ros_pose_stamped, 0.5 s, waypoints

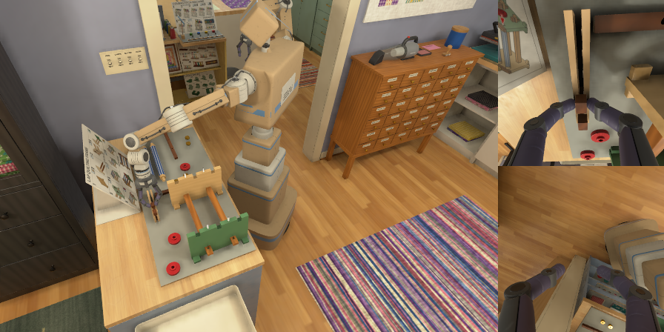R 314 -348 325, 17 0 -99, -93 34 -16, 44, tips 0 -31 146, 0 30 147. L 221 725 66, -22 19 -96, -64 -77 0, 13, tips 0 16 147, 0 -14 147. Base. Camera -518 1306 1116, 30 -66 -69, -90 -44 3
right_pose: {position: {x: 0.3140, y: -0.3484, z: 0.3253}, orientation: {x: -0.571, y: 0.817, z: -0.049, w: 0.068}}
right_gripper: {position: 0.0444}
right_thumb: {thumb_x: 0.0000, thumb_y: -0.0307, thumb_z: 0.1457}
right_index: {index_x: 0.0000, index_y: 0.0302, index_z: 0.1467}
left_pose: {position: {x: 0.2206, y: 0.7247, z: 0.0663}, orientation: {x: -0.930, y: 0.337, z: 0.139, w: 0.051}}
left_gripper: {position: 0.0133}
left_thumb: {thumb_x: 0.0000, thumb_y: 0.0156, thumb_z: 0.1467}
left_index: {index_x: 0.0000, index_y: -0.0144, index_z: 0.1473}
base: {forward: 0.0000, left: 0.0000, turn_left: 0.000}

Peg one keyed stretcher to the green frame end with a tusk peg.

right_pose: {position: {x: 0.3139, y: -0.3483, z: 0.3254}, orientation: {x: -0.571, y: 0.817, z: -0.049, w: 0.068}}
right_gripper: {position: 0.0450}
right_thumb: {thumb_x: 0.0000, thumb_y: -0.0308, thumb_z: 0.1457}
right_index: {index_x: 0.0000, index_y: 0.0303, index_z: 0.1466}
left_pose: {position: {x: 0.2206, y: 0.7251, z: 0.0808}, orientation: {x: -0.929, y: 0.339, z: 0.139, w: 0.050}}
left_gripper: {position: 0.0000}
left_thumb: {thumb_x: 0.0000, thumb_y: -0.0161, thumb_z: 0.1286}
left_index: {index_x: 0.0000, index_y: 0.0275, index_z: 0.1184}
